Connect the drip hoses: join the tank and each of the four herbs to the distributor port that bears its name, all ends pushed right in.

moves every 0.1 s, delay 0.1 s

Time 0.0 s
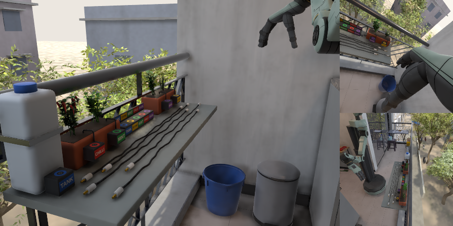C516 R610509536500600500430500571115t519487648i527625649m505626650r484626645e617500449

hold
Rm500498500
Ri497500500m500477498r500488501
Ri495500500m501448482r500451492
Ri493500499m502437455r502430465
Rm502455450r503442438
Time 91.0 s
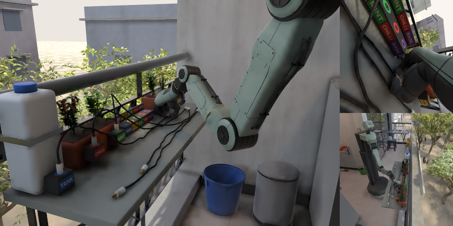C516 R499591546516588545406500535000t522542629i524569631m508552581r487549572e551570441

R500496500498501501500
R500489499496503501500t503518490m500501497r500501497
R500484499493506503500t502515492i503487492m500501497r500501497
R499484498490510505500t501510495i502491495m500501497r500501497
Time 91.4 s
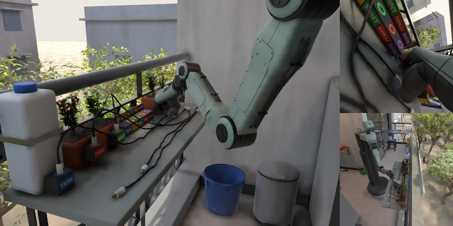C516 R499588546516590540408500538000t522542629i524569631m508552578r487550569e550569443

R498482497489512506500t501508496i501492496m500501498r500501498
R496480495488512506500i501492496r500502499
R495480492488512507500m500501500
R494481489489512507500
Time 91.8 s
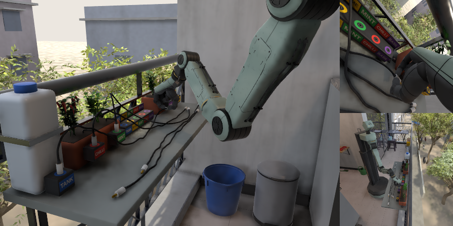C516 R498580543513597521416500554001t522542629i524569631m508554575r487552567e548566449

R493482488489512508500
R493483487489512509500
R492485485490512509500t502510495i502491495
R491488483490512509500t502508496i502492496
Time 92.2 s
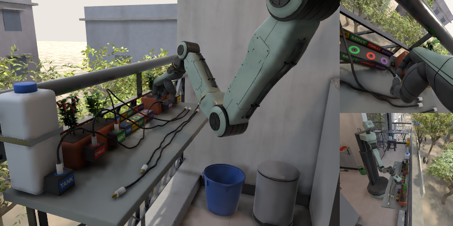C516 R495572537503600504428499569001t522542629i524569631m508554575r487552567e546563452

R490491481491512510500
R490493481491512511500t501508496
R490495481492512511500t501509495i501492495
R489496481492512511500t501508496
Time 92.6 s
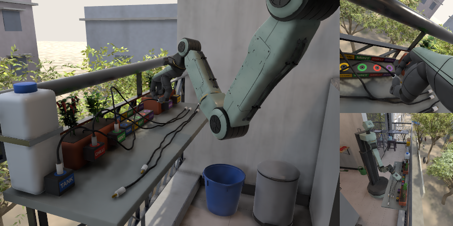C516 R489568528486599491442499581001t523542629i525569631m508554575r487552567e546565450

R489497480493512512500t501509495
R489498479493512512500t501509496i501493496
R489499479494512512500
R489500479494512513500
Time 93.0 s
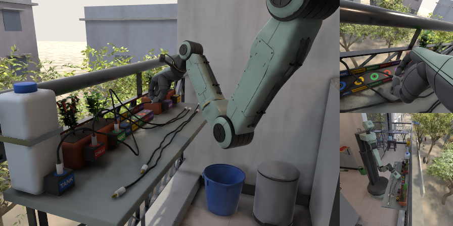C516 R484567519467593485458499591001t522542629i525569631m508554575r487552567e548569443

R489501479495512513500
R489501480496512513500
R488501480497512513500
R488501479497512514500
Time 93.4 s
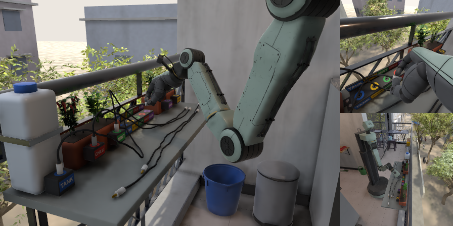C516 R478567510447584487476499597001t522542629i525569631m508554575r487552567e551574431

R488502479497512514500
R487503480498512514500t502509495i501492496
R486504481499512514500i501493496
R485505481500512514500
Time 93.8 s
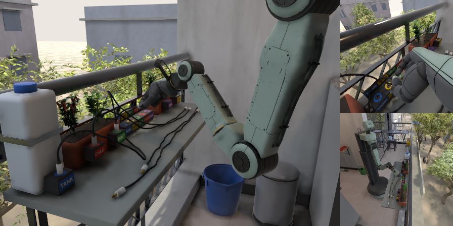C516 R471567501429570496495500600001t522542629i524569631m508554575r487552567e557578417

R484506482501512514500i502492496
R484507483501512514500
R484507486501512514500i501493496
R485507488502512513500
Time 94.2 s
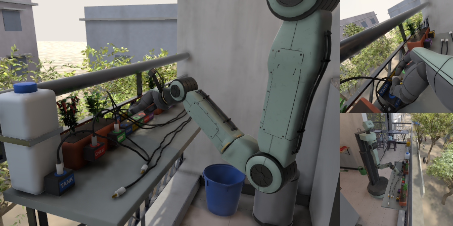C516 R464569495417554511513500599001t522542629i525569631m508554575r487552567e564580404

R487508491503512513500
R489507493503511512500t501508496
R491506495503510511500
R493504497503510511500
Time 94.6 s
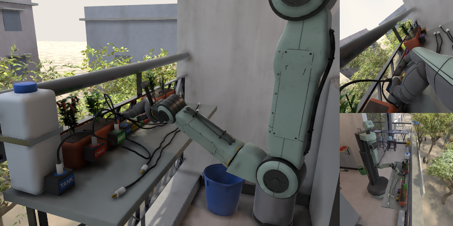C516 R458571491412537528530499595001t522542629i524569631m508554575r487552567e569580399

R496502498502507507500t501509496i502491496
R499501499501502503500
hold
R501500501
